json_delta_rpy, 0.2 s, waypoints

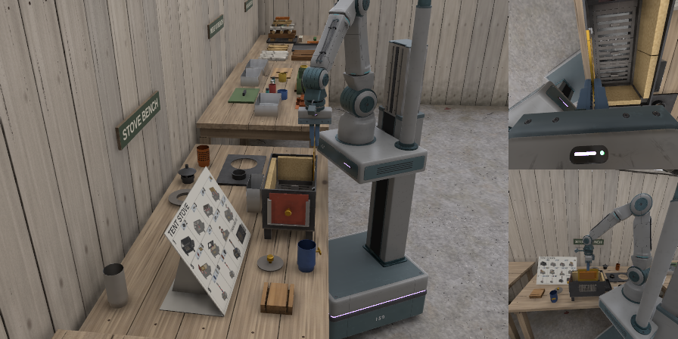R 350 195 980, -2 1 -100, 88 -48 -3, 3. Base. Camera 1087 1587 1625, -31 -85 -43, -94 35 -2

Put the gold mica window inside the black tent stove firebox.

{"arm": {"position": {"x": -0.1, "y": 0.1, "z": -5.2}, "rotation": {"roll": 0.0, "pitch": 0.0, "yaw": -0.1}, "grip": 0.00}, "base": {"forward": -0.1, "left": 0.0, "turn_left": 0.0}}
